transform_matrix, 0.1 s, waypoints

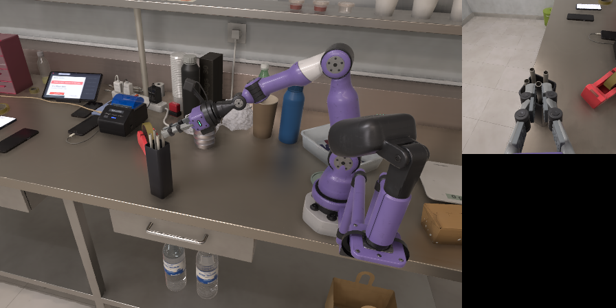R 456 20 209, 87 21 -45, 23 -97 0, 7. Camera 118 734 641, 19 -82 -54, -97 -24 3
matrix: 0.436 0.230 0.870 0.456 0.105 -0.973 0.205 0.020 0.894 0.002 -0.448 0.209; gripper: 0.007

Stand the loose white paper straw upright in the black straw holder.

matrix: 0.436 0.237 0.868 0.456 0.115 -0.971 0.208 0.019 0.892 0.009 -0.451 0.203
